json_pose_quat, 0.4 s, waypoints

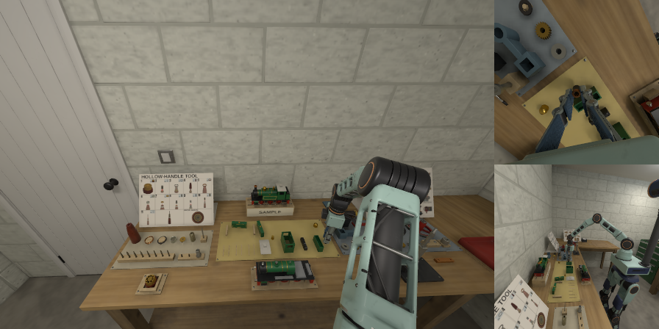R 540 -276 57, 2 -1 -100, -93 36 -2, 18. Base. Camera 12 131 759, 88 -3 -48, -3 -100 0
{"arm": {"position": [0.540, -0.276, 0.057], "rotation": [0.005, -0.565, 0.825, -0.007], "gripper": 0.018}, "base": [0.000, 0.000, 0.000]}

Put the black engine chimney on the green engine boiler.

{"arm": {"position": [0.509, -0.206, 0.114], "rotation": [0.001, -0.710, 0.704, -0.005], "gripper": 0.009}}
